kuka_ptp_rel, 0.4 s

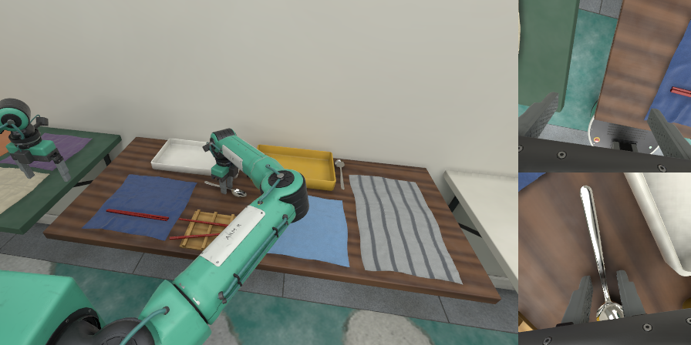R joints 100 35 -108 74 -79 81 -30, 713 -268 16, 0 -1 -100, 92 -40 0, 30. L joints 102 52 -87 105 -80 100 -126, 560 267 143, 0 0 -100, 0 -100 0, 110. Torso joints 472. Base. Camera -41 -431 698, 78 4 -62, 8 -100 4

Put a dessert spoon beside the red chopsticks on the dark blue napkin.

R: PTP_REL {A1 -0.07, A2 0.00, A3 -0.02, A4 0.04, A5 -0.04, A6 -0.09, A7 0.05}
R: GRIP(24.4)
